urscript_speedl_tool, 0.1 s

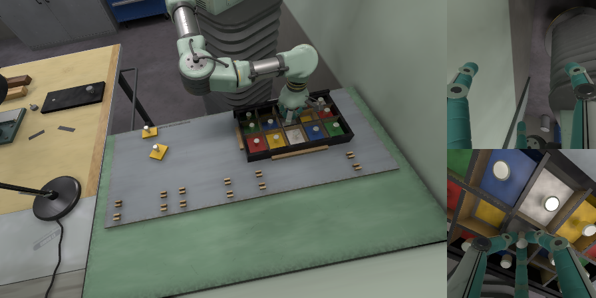R 176 616 494, 2 100 0, -98 2 -20, 14, tips 0 -15 146, 13 7 146, -13 7 146. L 258 326 872, 23 92 33, -69 39 -61, 142, tips 0 82 147, 71 -41 147, -71 -41 147. Base. Camera 679, -9 85 52, 99 11 0

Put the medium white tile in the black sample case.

speedl(in_tool([0.003, 0.004, 0.000, 0.00, 0.00, 0.00]), a=5) # right
rq_move(255) # right
set_thumb([0.000, 0.000, 0.000]) # right
set_index([0.000, 0.000, 0.000]) # right
set_middle([0.000, 0.000, 0.000]) # right
speedl(in_tool([0.000, 0.000, 0.000, 0.00, 0.00, 0.00]), a=5) # left
rq_move(0) # left
set_thumb([0.000, 0.000, 0.000]) # left
set_index([0.000, 0.000, 0.000]) # left
set_middle([0.000, 0.000, 0.000]) # left
set_base([0.000, 0.000, 0.00])
